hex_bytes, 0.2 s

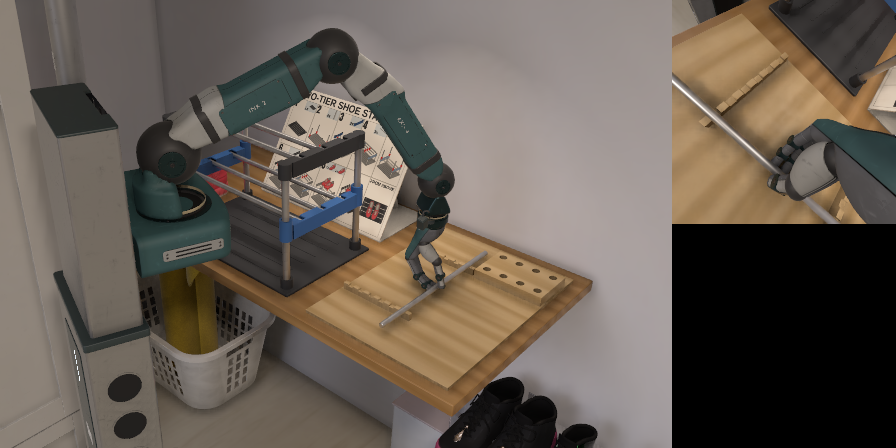R 234 898 1374, 45 80 -40, -59 60 53, 9, tips 15 34 124, 24 58 126, 6 58 126. Base. Camera 929, 1 48 88, 100 -2 0

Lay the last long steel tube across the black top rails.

800800800800800800FFF8007FE7F77F88287FD80181B7F8800800800
